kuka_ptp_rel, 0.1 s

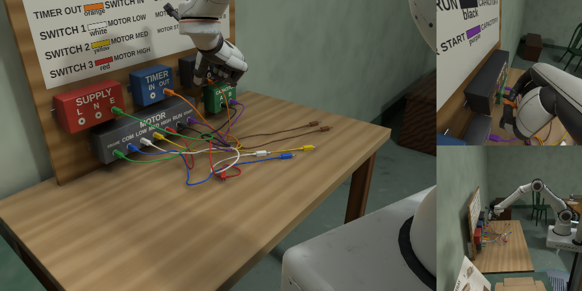R joints -6 41 90 -80 41 133, 830 -30 153, 47 12 -88, 27 -96 2, 0, tips 26 51 154, 26 79 157, 9 65 88, -15 62 79, -32 59 72. Torso joints 576. Base. Camera -73 384 497, 79 -38 -48, -45 -89 -4

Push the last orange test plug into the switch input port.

PTP_REL {A1 0.08, A2 0.65, A3 -1.94, A4 2.88, A5 1.36, A6 -5.78}
GRIP(0.4)
SET_thumb({thumb_x 0.0, thumb_y 1.0, thumb_z -0.1})
SET_index({index_x 0.0, index_y -1.0, index_z -0.5})
SET_middle({middle_x 0.0, middle_y -1.1, middle_z 0.9})
